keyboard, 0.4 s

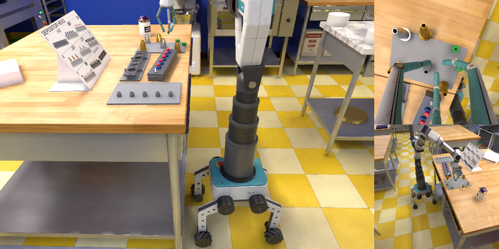R -127 436 1680, -3 99 11, 96 6 -27, 34, tips 0 -23 200, 20 12 199, -20 11 199. Base. Camera 1438, -1 56 83, 100 2 0

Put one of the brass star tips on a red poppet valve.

> a28 r20 w47 k8 l1 z18 thumb 0 -9 0 index 8 4 0 middle -9 5 0
